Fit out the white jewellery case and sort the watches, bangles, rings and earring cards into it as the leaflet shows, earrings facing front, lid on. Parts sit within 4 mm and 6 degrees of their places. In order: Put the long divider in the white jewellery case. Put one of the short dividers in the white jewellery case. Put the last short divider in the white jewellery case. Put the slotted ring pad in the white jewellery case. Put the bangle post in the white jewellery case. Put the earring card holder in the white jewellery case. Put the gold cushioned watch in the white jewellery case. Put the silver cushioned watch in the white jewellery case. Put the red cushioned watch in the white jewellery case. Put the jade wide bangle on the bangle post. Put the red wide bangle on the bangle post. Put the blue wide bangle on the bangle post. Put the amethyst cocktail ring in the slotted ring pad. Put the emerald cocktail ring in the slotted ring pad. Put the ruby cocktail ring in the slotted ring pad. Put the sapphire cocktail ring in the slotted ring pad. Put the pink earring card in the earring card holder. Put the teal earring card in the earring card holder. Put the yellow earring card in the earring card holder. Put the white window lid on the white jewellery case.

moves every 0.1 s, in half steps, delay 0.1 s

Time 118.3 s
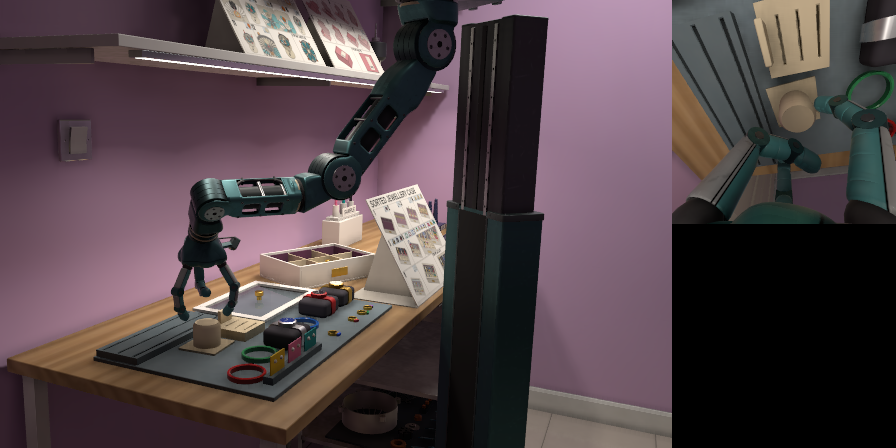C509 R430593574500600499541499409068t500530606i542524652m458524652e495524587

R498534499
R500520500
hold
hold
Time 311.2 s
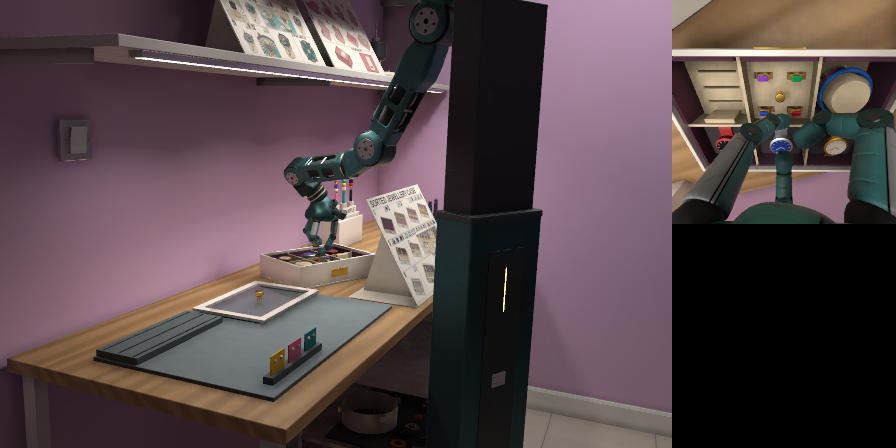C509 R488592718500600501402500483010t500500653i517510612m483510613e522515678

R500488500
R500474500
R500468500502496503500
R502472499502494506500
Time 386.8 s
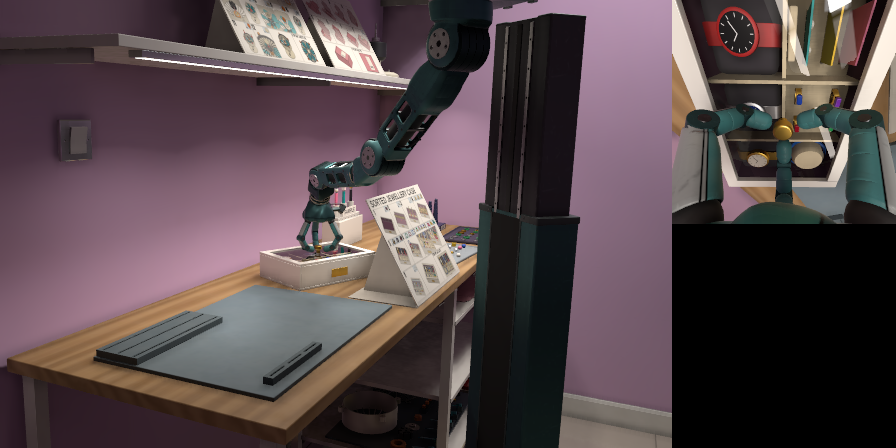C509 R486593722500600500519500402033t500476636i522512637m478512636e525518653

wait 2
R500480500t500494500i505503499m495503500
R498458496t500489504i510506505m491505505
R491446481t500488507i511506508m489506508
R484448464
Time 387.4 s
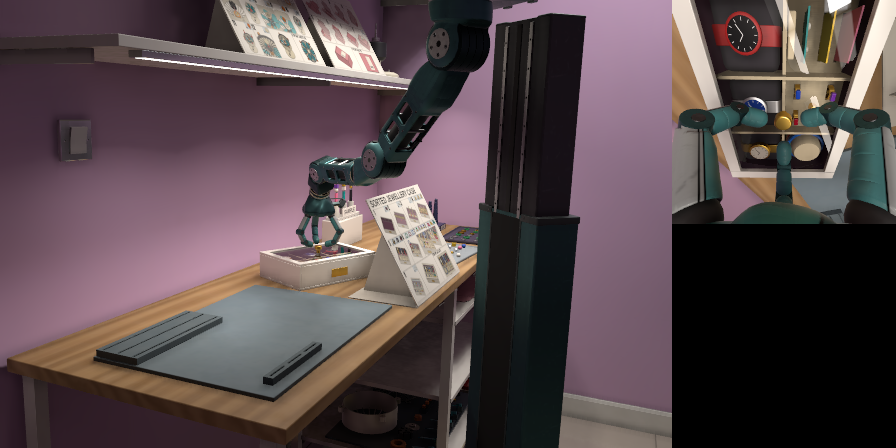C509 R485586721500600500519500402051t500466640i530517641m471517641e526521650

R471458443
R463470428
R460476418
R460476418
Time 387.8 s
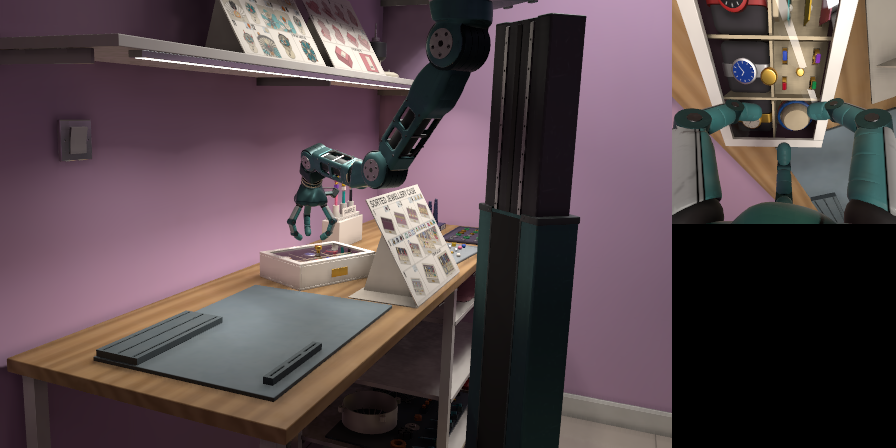C509 R478579707500600501519501402059t500463643i533519644m467519644e525526641

R458476420
R461478424t500499501
R467482435
R476488454t500499501
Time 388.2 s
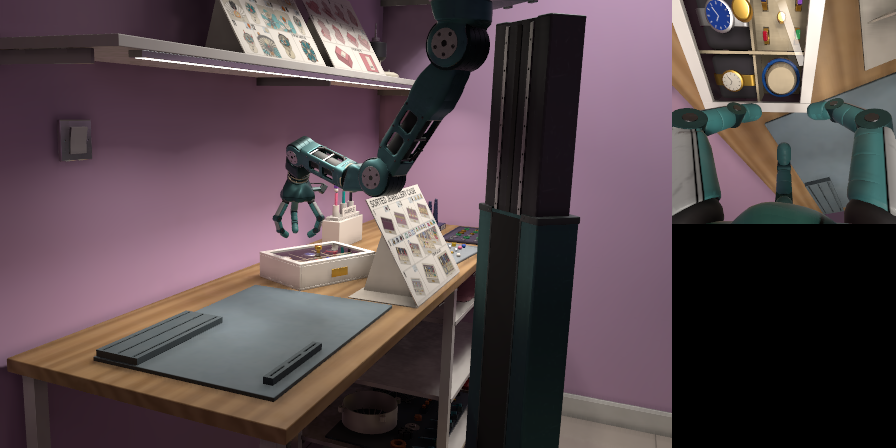C509 R471575693500600501519501402059t500463644i533519644m467519644e524528634

R487492476
hold
R500500500
hold
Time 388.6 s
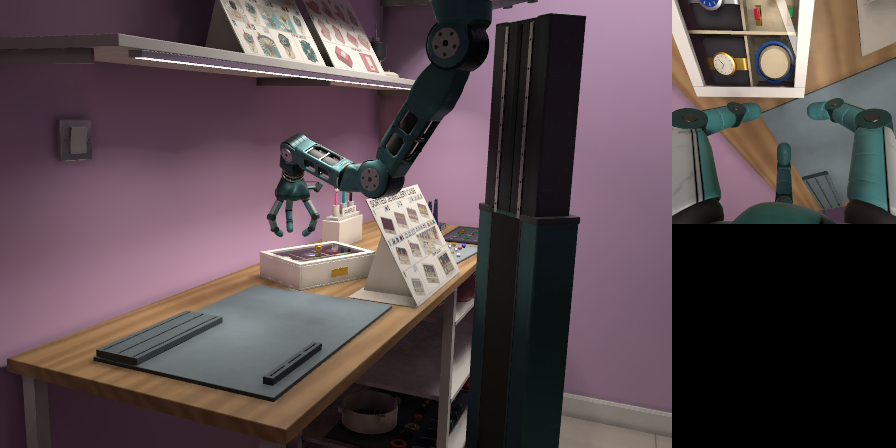C509 R468573688500600500519500402060t500462644i533519644m467519644e523529632

hold
hold
hold
hold
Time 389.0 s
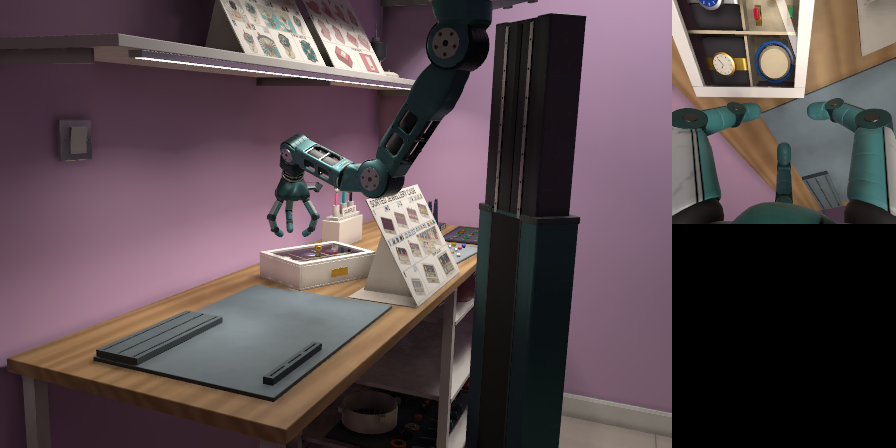C509 R468573688500600500519500402060t500462644i533519644m467519644e523529632

hold
hold
hold
hold
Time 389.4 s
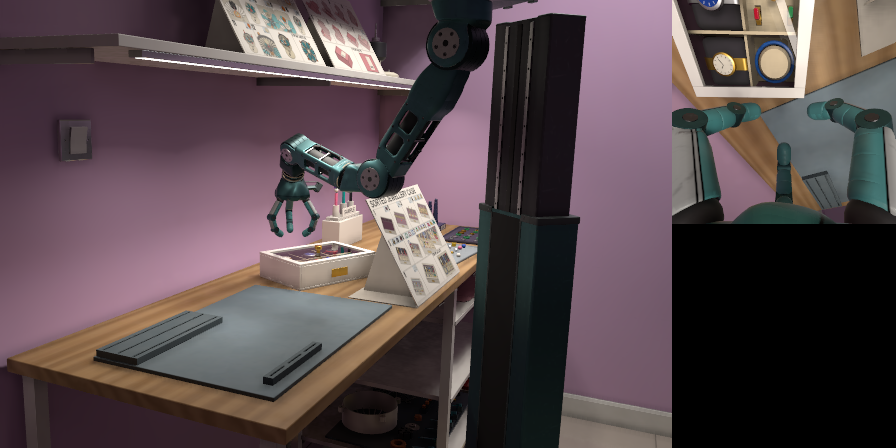C509 R468573688500600500519500402060t500462644i533519644m467519644e523529632

done
